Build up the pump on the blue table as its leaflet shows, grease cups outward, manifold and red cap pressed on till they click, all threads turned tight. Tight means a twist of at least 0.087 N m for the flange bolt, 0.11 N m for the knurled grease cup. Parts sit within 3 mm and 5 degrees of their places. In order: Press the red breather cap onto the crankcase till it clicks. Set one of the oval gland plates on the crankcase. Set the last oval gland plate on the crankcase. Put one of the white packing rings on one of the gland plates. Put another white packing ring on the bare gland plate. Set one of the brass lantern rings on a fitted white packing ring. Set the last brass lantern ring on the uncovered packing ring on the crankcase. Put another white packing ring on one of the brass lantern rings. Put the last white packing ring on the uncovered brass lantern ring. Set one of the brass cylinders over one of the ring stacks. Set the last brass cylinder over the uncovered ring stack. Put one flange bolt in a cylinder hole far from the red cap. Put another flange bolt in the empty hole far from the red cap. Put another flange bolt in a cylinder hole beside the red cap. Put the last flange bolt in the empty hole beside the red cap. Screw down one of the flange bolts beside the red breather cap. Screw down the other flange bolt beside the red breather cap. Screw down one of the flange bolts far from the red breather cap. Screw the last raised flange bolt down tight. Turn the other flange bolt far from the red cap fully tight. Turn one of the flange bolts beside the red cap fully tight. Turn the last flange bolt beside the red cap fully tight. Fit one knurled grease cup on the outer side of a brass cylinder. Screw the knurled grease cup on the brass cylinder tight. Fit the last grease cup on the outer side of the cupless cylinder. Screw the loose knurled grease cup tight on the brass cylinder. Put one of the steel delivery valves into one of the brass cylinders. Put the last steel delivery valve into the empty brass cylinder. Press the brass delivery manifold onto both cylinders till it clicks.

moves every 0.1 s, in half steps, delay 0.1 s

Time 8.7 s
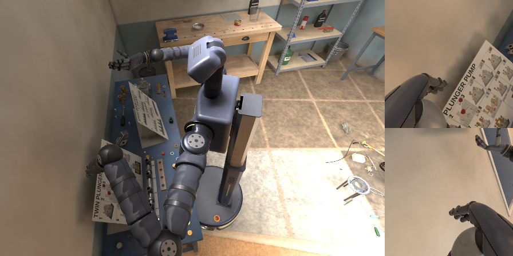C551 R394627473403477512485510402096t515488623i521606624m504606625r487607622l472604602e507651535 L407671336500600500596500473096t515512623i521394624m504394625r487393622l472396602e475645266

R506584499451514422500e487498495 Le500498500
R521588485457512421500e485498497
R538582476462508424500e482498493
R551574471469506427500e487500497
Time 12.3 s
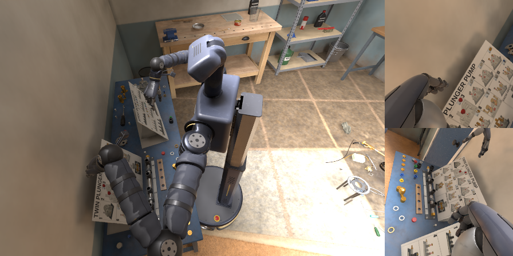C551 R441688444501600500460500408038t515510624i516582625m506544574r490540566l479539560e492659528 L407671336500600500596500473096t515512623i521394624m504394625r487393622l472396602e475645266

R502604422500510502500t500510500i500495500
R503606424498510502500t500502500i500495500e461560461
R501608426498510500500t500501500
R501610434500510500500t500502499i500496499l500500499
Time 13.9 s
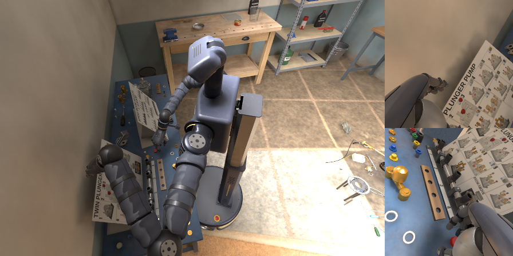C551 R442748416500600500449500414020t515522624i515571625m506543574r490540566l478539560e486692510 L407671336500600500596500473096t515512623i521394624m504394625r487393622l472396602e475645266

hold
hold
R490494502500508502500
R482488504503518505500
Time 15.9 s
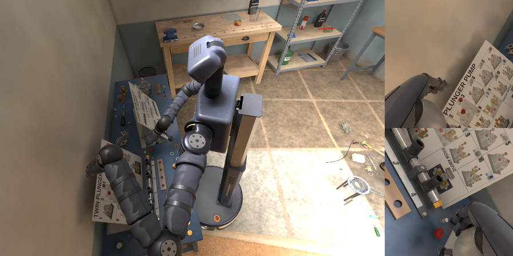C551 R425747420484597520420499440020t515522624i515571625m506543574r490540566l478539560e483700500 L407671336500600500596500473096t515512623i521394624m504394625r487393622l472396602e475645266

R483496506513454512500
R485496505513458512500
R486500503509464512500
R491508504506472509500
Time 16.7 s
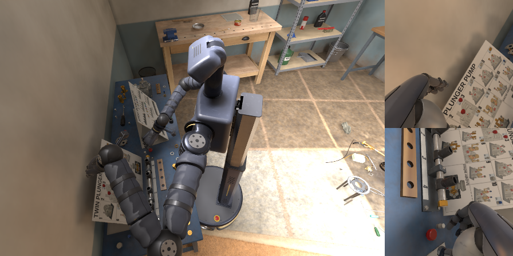C551 R421750421465591520449499414020t515522624i515571625m506543574r490540566l478539560e481693505 L407671336500600500596500473096t515512623i521394624m504394625r487393622l472396602e475645266

hold
hold
R497518496
R496536493e497512486
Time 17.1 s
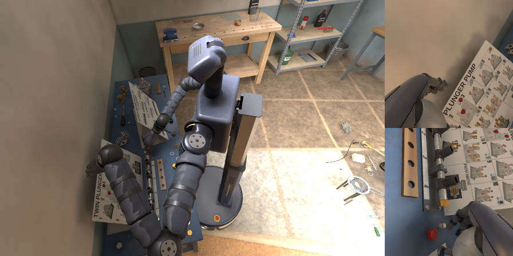C551 R420751421465591520449500414020t515522624i515571625m506543574r490540566l478539560e481694504 L407671336500600500596500473096t515512623i521394624m504394625r487393622l472396602e475645266

R498540492
R500530498
R500518500
hold
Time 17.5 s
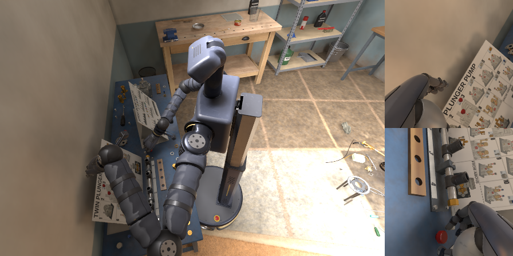C551 R420758420465591520449500414020t515522624i515571625m506543574r490540566l478539560e482696502 L407671336500600500596500473096t515512623i521394624m504394625r487393622l472396602e475645266

hold
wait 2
R500502502
R500506502
R500508500
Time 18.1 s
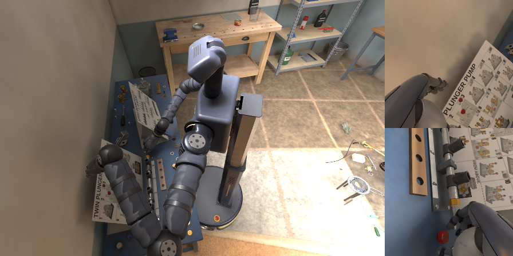C551 R420758420465591520449500414020t515522624i515571625m506543574r490540566l478539560e482696502 L407671336500600500596500473096t515512623i521394624m504394625r487393622l472396602e475645266

R500506500
R500506500
R500508500
R500508500
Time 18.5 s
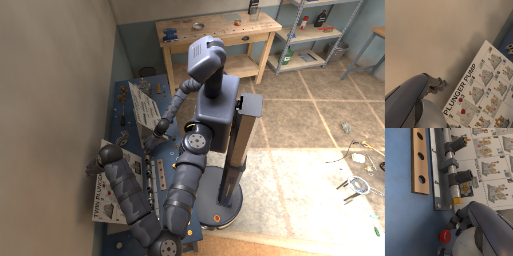C551 R420760420465591520449500414020t515522624i515571625m506543574r490540566l478539560e482697502 L407671336500600500596500473096t515512623i521394624m504394625r487393622l472396602e475645266

R500508500
R502508500
R502506500
R500500500
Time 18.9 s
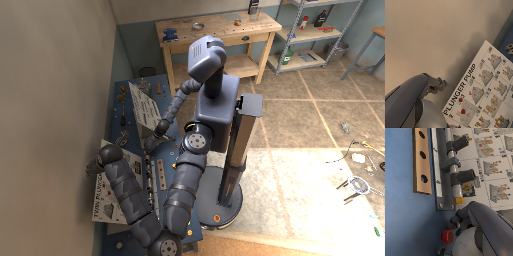C551 R420761420465591520449499414020t514522624i515571625m506543574r490540566l478539560e482698501 L407671336500600500596500473096t515512623i521394624m504394625r487393622l472396602e475645266

hold
Rt502500500
Rt501500500
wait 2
R500496500
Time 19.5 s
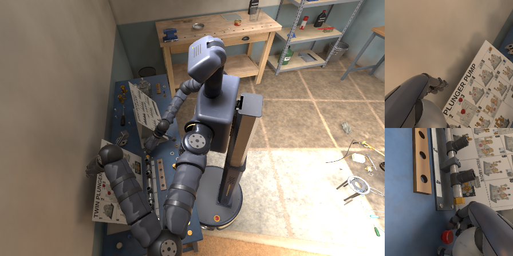C551 R420761420465591520449500414020t514522624i515571625m506543574r490540566l478539560e482697501 L407671336500600500596500473096t515512623i521394624m504394625r487393622l472396602e475645266

R500492500502502500500
hold
hold
hold
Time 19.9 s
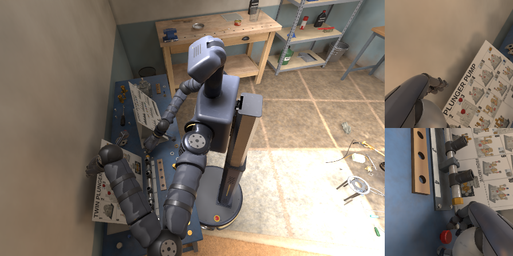C551 R420760420465591521448500414020t515522624i515571625m506543574r490540566l478539560e482697501 L407671336500600500596500473096t515512623i521394624m504394625r487393622l472396602e475645266

Rt500508500i500493500
Rt500511500i500490500
Rt500511500i500490500
Rt500503499i500497499m500500499r500500499
Rt501507497i501492497m500500497r500500497l501501498
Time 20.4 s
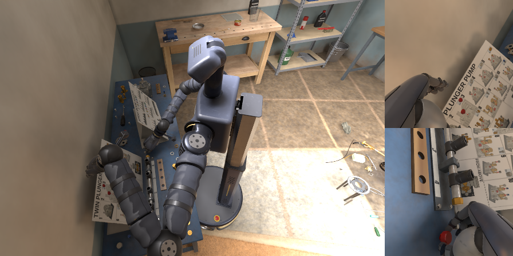C551 R420760420465591521448500414010t515529625i515565626m506543574r490540566l478539560e482697501 L407671336500600500596500473096t515512623i521394624m504394625r487393622l472396602e475645266

Rt501513496i502487496
Ri502488496m500500497r500500497l501501497
Rt501513496i502488496m500500497r500500497
Rt501513496i502487496m500500497r500500497l501500498
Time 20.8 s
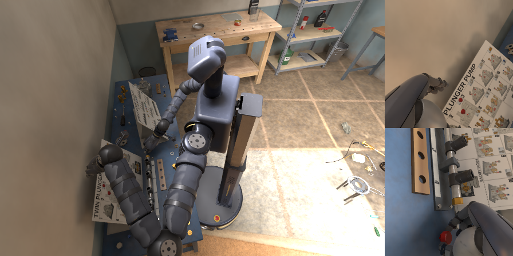C551 R420760420465591521448500414009t515530624i515563625m507544571r490540562l479540556e482697501 L407671336500600500596500473096t515512623i521394624m504394625r487393622l472396602e475645266

Rm500500497r500500497l500500498
Rm500500497r500500497l500500498
R500490500
R500472500m500500497r500501497l500501498
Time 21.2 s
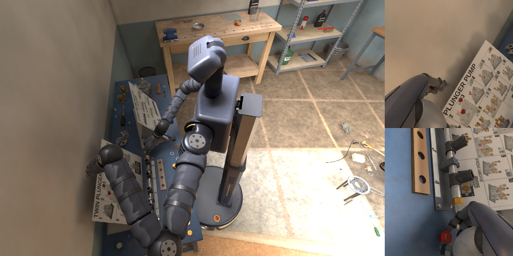C551 R420759420465591521448501414009t515530624i515564625m507544567r490540559l479540554e482697501 L407671336500600500596500473096t515512623i521394624m504394625r487393622l472396602e475645266

R500462500
R500466500m500500497l500501498
R500478500
R500490500m500501498r500501499l500501499
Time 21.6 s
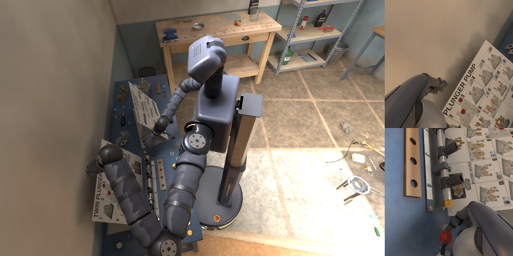C551 R420753420465591521448500414009t515530624i515564625m507544564r490541557l478541552e481695503 L407671336500600500596500473096t515512623i521394624m504394625r487393622l472396602e475645266

hold
hold
R500480502r499502499
R500456502
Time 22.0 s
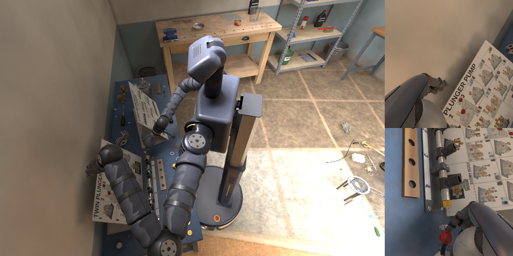C551 R420751420465591521448501414009t515530624i515564625m507545563r490542556l478542551e480694503 L407671336500600500596500473096t515512623i521394624m504394625r487393622l472396602e475645266

R500424500
R502402498e472454514
R500384498
R500376500
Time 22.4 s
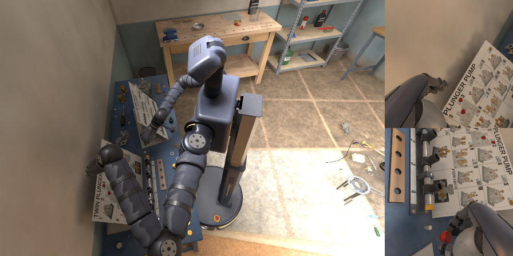C551 R420731420465591521448500414009t515530624i515564625m507545563r490543556l478542551e475685506 L407671336500600500596500473096t515512623i521394624m504394625r487393622l472396602e475645266

R500374500
R500374502
R503376514500504500500e474428512
R505382532500508500500
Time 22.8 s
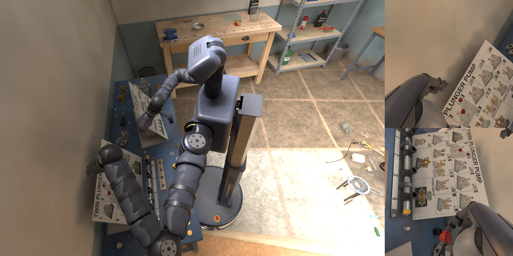C551 R420704421465591522448500415009t515530624i515564625m507545563r490543556l478542551e469672508 L407671336500600500596500473096t515512623i521394624m504394625r487393622l472396602e475645266

R507400562500516500500
R510422588500522498500
R514450609500528498500
R514474620500530500500
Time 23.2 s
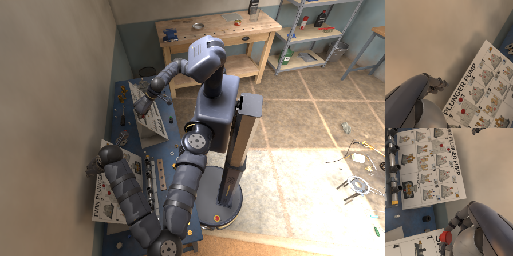C551 R423687438469591526435500424009t515530624i515564625m507545563r490543556l478542551e476661519 L407671336500600500596500473096t515512623i521394624m504394625r487393622l472396602e475645266

R515492623502532500500
R515498623502532498500
R515500623500532498500
R516500625500532500500e605478542
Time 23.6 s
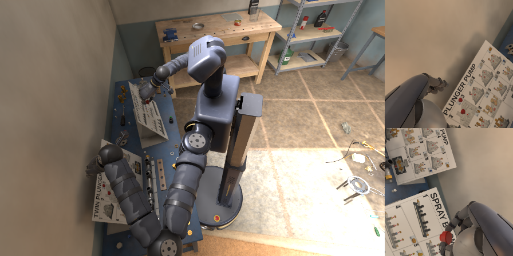C551 R426686465476592532419500441009t515530624i515564625m507545563r490543556l478542551e497658531 L407671336500600500596500473096t515512623i521394624m504394625r487393622l472396602e475645266

R518504625502530500500e605476535
R517506623500530500500e601478524
R519512623500530500500e597476517
R521516622502528500500
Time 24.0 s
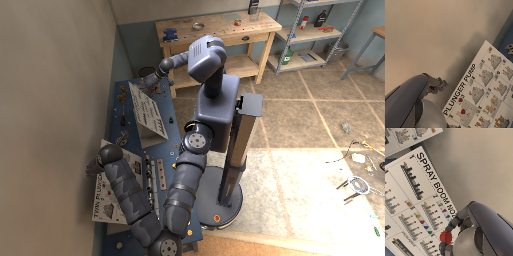C551 R430688491484592537408500460009t515530624i515564625m507545563r490543556l478542551e519653537 L407671336500600500596500473096t515512623i521394624m504394625r487393622l472396602e475645266

R523522622502526500500
R523526620500524500500
R527534619500522500500
R528538617500522500500
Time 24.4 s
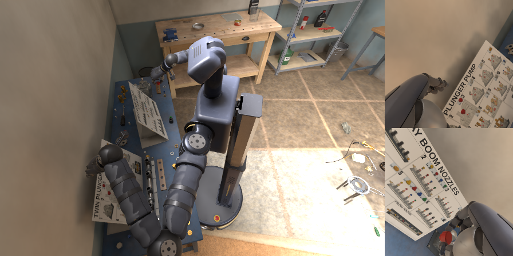C551 R436693517491592539403500477009t515530624i515564625m507545563r490543556l478542551e537649537 L407671336500600500596500473096t515512623i521394624m504394625r487393622l472396602e475646266

R528540617500522500500
R528540615500522500500
R530540614500520500500
R530540614500520500500
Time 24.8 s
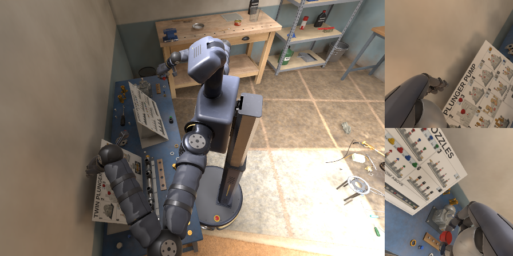C551 R442702542498592540400501493009t515530624i515564625m507545563r490543556l478542551e546645535 L407671336500600500596500473096t515512623i521394624m504394625r487393622l472396602e475646266

R530540616502522500500
R528540617502522502500
R528540617500520502500
R528540615500520500500
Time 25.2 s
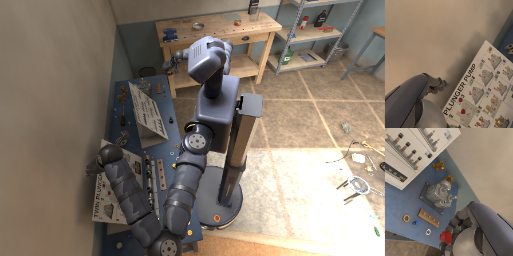C551 R449711567504592539400500508009t515530624i515564625m507545563r490543556l478542551e547645535 L407671336500600500596500473096t515512623i521394624m504394625r487393622l472396602e475646266

R527538613500520500500
R526536607500520500500
R524532595502518500500
R519528582502514502500
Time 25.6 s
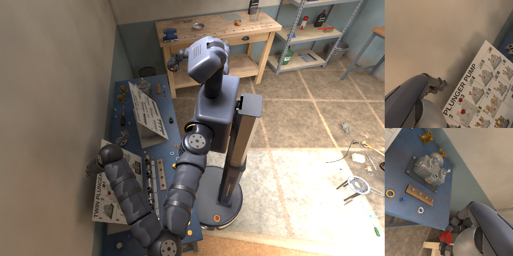C551 R455718590510592538403501522009t515530624i515564625m507545563r490543556l478542551e543648536 L407671337500600500596500473096t515512623i521394624m504394625r487393622l472396602e475646266

R516522566502512502500
R513516552500510500500
R510512539500508500500
R505508525
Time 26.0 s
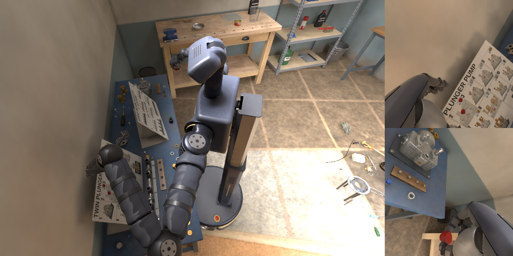C551 R458723602512592537405500530009t515530624i515564625m507545563r490543556l478542551e538652536 L407671336500600500596500473096t515512623i521394624m504394625r487393622l472396602e475646266

R503504514502502500500
hold
hold
hold
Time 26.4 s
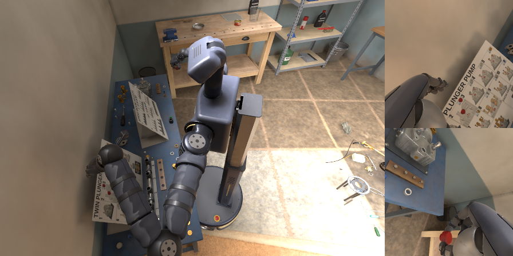C551 R458723603513592538405500531009t515530624i515564625m507545563r490543556l478542551e537653536 L407671336500600500596500473096t515512623i521394624m504394625r487393622l472396602e475646266

B501500505
B505500518
R498500498 L500500498 B509500536
R493500495 B513501552
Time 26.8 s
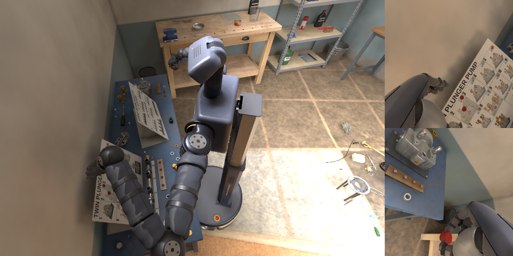C551 R447723600510592539403500526009t515530624i515564625m507545563r490543556l478542551e529652537 L409670331500600500597500477096t515512623i521394624m504394625r487393622l472396602e480646264

R491500496 B515501561
L499502496 B516501562
R500498500500500500500 L502500498 B515501555
B511500543
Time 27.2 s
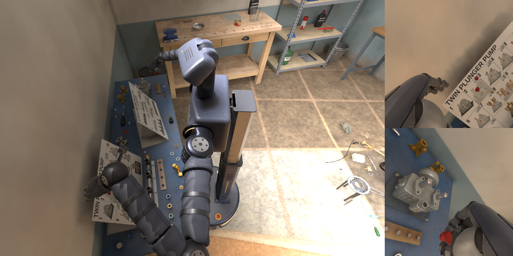C551 R404723583504592540400500508009t515530624i515564625m507545563r490543556l478542551e497653536 L415671312500600500600500495096t515512623i521394624m504394625r487393622l472396602e498646259

B506500526
R507500503 L503498504
R509500504 L503498504
hold
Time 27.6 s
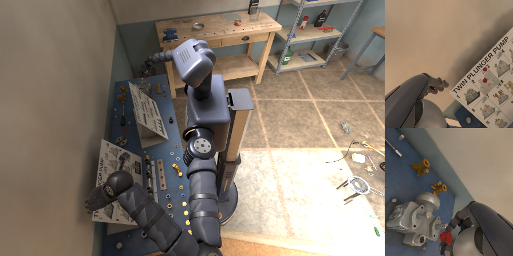C551 R395723578502592540400500504009t515530624i515564625m507545563r490543556l478542551e489653535 L418671307500600500600500500096t515512623i521394624m504394625r487393622l472396602e502646258

R500500500
hold
hold
L500500500
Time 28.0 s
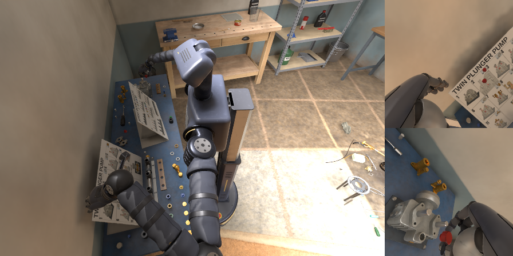C551 R395723578502592540400500504009t515530624i515564625m507545563r490543556l478542551e490653535 L417671307500600500600500500096t515512623i521394624m504394625r487393622l472396602e502646258

hold
hold
hold
R500480500
